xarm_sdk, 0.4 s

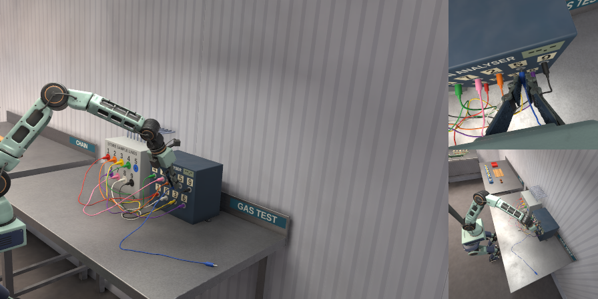R 641 -263 168, 49 0 -87, 1 -100 1, 12. Base. Camera -485 -1447 741, 75 62 -24, 65 -76 8
arm.set_servo_cartesian([641.2, -263.0, 167.6, 179.6, -29.7, 0.6])
arm.set_gripper_position(74)
base.move(0.0, 0.0, 0.0)

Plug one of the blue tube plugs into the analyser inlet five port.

arm.set_servo_cartesian([674.0, -263.0, 168.1, 179.6, -29.9, 0.6])
arm.set_gripper_position(2)
base.move(-0.5, 0.1, 0.0)
